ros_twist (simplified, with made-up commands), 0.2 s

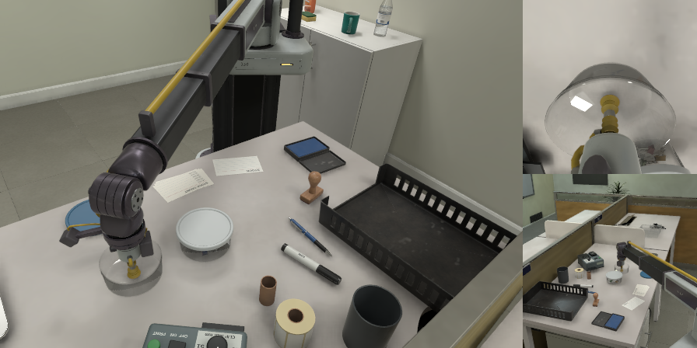R 952 -330 5, 0 0 -100, -97 -22 0, 0. Camera 1437 -188 599, -79 15 -60, 14 99 6

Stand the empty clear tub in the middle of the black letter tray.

twist: {linear: {x: -0.001, y: 0.001, z: -0.007}, angular: {x: 0.00, y: 0.00, z: 0.00}}
gripper: {position: 0.000}
